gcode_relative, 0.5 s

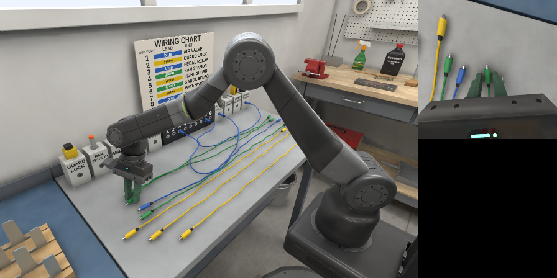R 565 389 14, -9 24 -97, 94 34 0, 21. Base. Camera 16 627 556, 59 -63 -51, -72 -69 1

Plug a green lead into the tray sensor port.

G91 G1 X-0.3 Y0.4 Z17.6 A-0.1 B0.2 C-3.0 S0.4
